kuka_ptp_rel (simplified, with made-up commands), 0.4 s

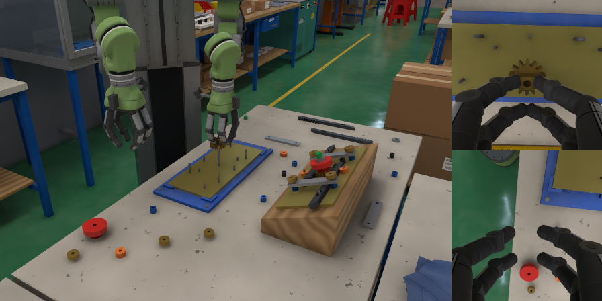R joints 2 -20 89 48 110 159 61, 482 -208 166, 0 0 -100, 67 74 0, 24, tips 18 -20 146, 18 20 146, -18 20 146, -18 -20 147. L joints -22 -29 90 47 53 -139 25, 439 54 110, 0 0 -100, -64 77 0, 11, tips 18 14 146, 18 -13 146, -18 -5 143, -18 6 143. Torso joints 710. Base. Camera 1412 -290 598, -84 30 -45, 34 94 0

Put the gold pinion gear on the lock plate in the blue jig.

R: GRIP(24.2)
L: PTP_REL {A1 0.35, A2 0.21, A3 -1.21, A4 0.44, A5 -0.76, A6 1.05, A7 -1.11}
L: GRIP(0.0)
